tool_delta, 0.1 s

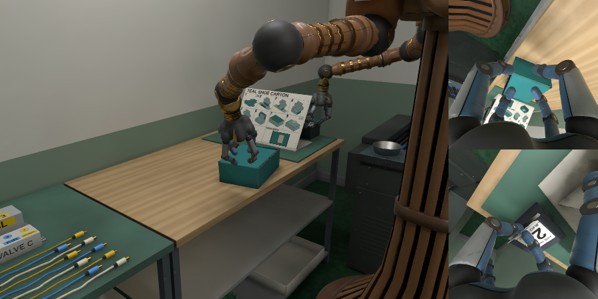R 513 542 1998, -8 99 7, -77 -10 63, 1, tips 0 -13 172, 137 0 165, 0 8 170, -135 0 167. L 61 472 1286, 19 92 35, -71 38 -60, 59, tips 0 40 179, 39 0 179, 0 -39 179, -39 0 179. Base. Camera 642, 0 33 94, 100 1 0

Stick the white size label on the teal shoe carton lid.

R500501497512500500525t500489507i508500493m500514508r489500491 L500500500500500500499t500499500i500500500m500501500r500500500 B500500500
